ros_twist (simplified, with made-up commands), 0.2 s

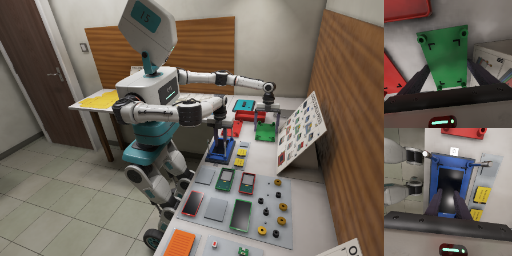R 394 28 850, 0 0 -100, 100 -1 0, 34. L 613 276 819, 1 -26 -97, 100 2 1, 109. Base. Camera 632 -896 1516, -34 80 -50, 93 35 -9

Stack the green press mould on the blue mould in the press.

right_twist: {linear: {x: 0.000, y: 0.000, z: 0.128}, angular: {x: 0.00, y: 0.00, z: 0.00}}
right_gripper: {position: 0.034}
left_twist: {linear: {x: -0.005, y: -0.003, z: 0.114}, angular: {x: 0.00, y: 0.00, z: 0.00}}
left_gripper: {position: 0.095}
cmd_vel: {linear: {x: 0.000, y: 0.000}, angular: {z: 0.00}}
